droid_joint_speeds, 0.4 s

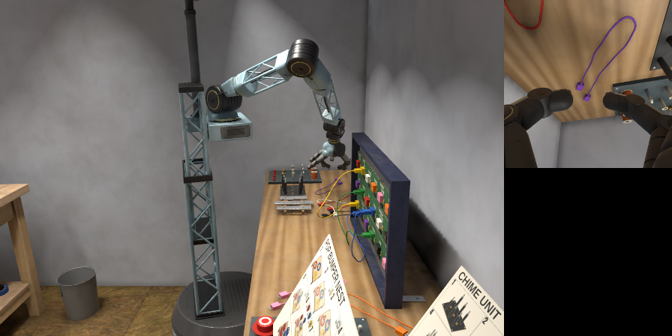R joints 57 66 50 121 -70 21 -109, 616 -22 140, 16 39 -91, -87 49 6, 36, tips 0 -31 158, 30 125 157, 0 29 160, -30 125 157. Torso joints 748. Base. Camera -142 -1966 753, 16 95 -28, 98 -18 -5

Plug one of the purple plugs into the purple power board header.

[-0.35, 0.39, 0.10, -0.44, 0.10, 0.31, -0.43, 0.76, 0.000, 0.000, 0.000, 0.000, 0.000, 0.000, 0.000, 0.000, 0.000, 0.000, 0.000, 0.000, 0.000, 0.000, 0.000, 0.000]
